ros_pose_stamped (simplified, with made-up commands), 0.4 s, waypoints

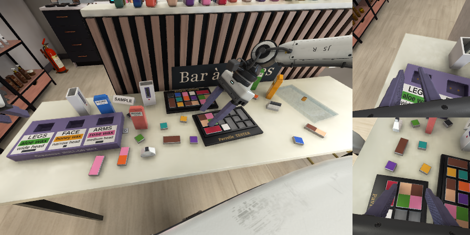R 430 -268 47, 6 51 -86, 99 -12 0, 71. L 591 352 117, 60 12 -79, 20 -98 0, 35. Base. Camera 144 -28 429, 62 -24 -75, -35 -94 0
right_pose: {position: {x: 0.4297, y: -0.2675, z: 0.0470}, orientation: {x: -0.722, y: -0.639, z: -0.200, w: 0.177}}
right_gripper: {position: 0.0707}
left_pose: {position: {x: 0.5914, y: 0.3523, z: 0.1169}, orientation: {x: -0.941, y: -0.093, z: -0.323, w: 0.033}}
left_gripper: {position: 0.0350}
base: {forward: 0.0000, left: 0.0000, turn_left: 0.000}

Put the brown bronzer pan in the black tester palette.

right_pose: {position: {x: 0.4179, y: -0.2074, z: 0.0665}, orientation: {x: -0.741, y: -0.612, z: -0.214, w: 0.175}}
right_gripper: {position: 0.0452}
left_pose: {position: {x: 0.5913, y: 0.3524, z: 0.1169}, orientation: {x: -0.941, y: -0.093, z: -0.324, w: 0.033}}
base: {forward: -0.0002, left: 0.0000, turn_left: 0.000}
